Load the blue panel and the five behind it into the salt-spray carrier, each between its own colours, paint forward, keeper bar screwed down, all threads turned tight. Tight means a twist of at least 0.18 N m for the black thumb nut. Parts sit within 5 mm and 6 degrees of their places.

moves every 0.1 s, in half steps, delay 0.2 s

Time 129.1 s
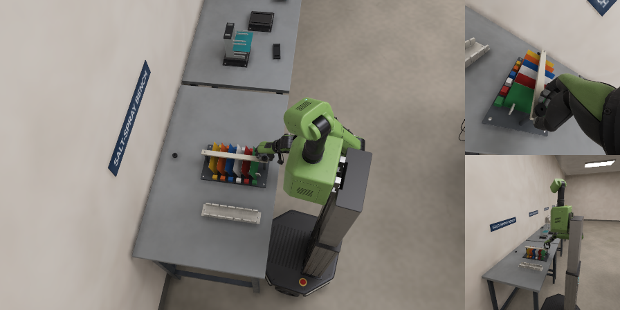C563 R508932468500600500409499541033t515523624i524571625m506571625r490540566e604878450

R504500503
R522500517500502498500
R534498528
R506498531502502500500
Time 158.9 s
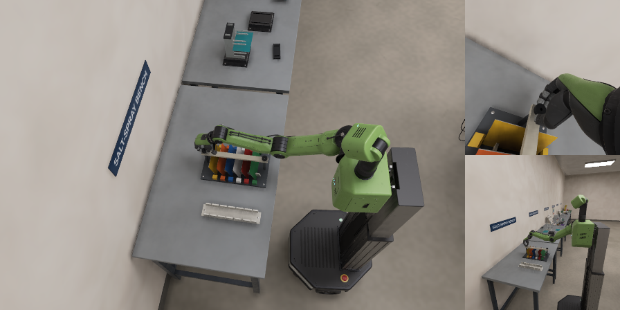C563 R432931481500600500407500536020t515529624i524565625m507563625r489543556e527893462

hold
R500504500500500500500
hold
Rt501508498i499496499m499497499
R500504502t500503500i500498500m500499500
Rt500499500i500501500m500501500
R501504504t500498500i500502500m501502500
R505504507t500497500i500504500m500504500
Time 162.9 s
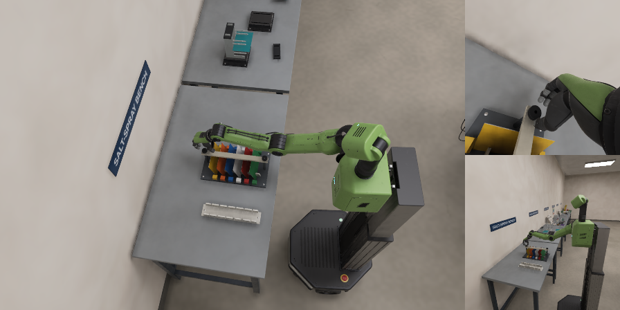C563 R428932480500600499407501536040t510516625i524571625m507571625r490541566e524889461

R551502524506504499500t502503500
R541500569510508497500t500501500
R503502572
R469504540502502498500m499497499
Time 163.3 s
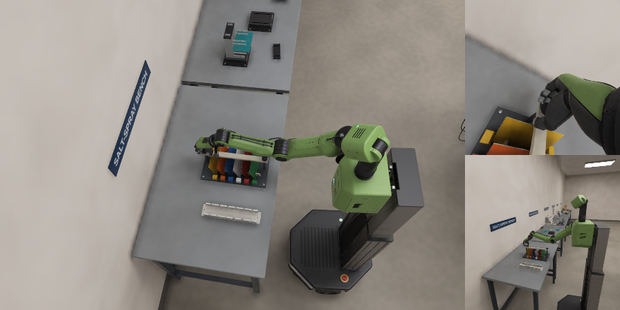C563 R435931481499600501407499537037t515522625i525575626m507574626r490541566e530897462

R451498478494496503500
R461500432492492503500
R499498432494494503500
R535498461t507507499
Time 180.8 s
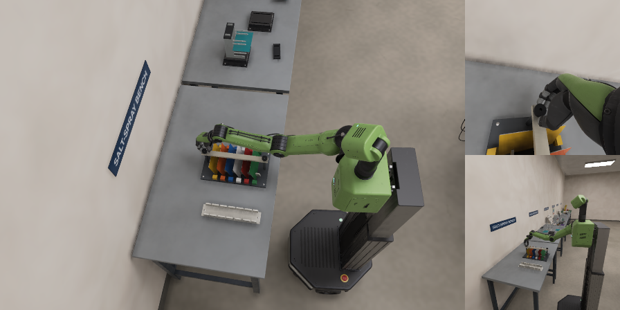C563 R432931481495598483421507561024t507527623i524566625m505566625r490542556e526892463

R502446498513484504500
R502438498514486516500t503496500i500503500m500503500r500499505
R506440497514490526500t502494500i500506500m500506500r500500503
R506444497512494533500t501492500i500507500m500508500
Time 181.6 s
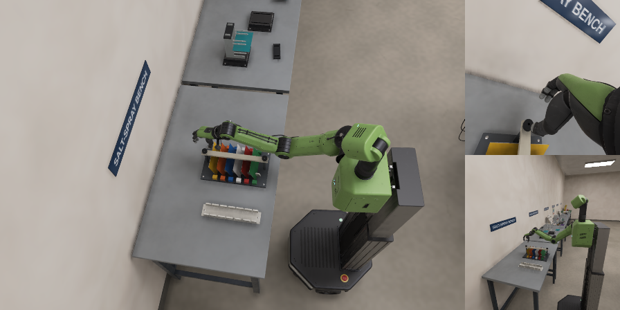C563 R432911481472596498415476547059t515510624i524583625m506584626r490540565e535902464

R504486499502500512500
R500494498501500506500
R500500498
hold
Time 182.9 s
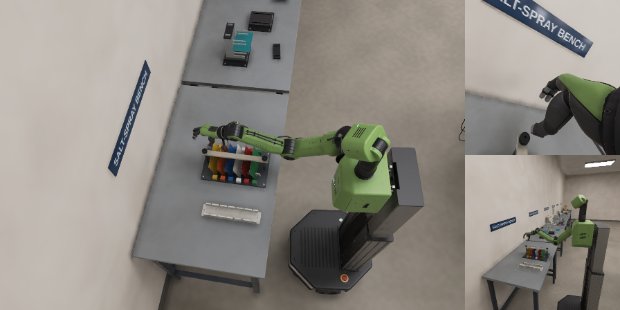C563 R432907481458591500419463545060t515509624i524584626m506585626r490540566e539905465

done
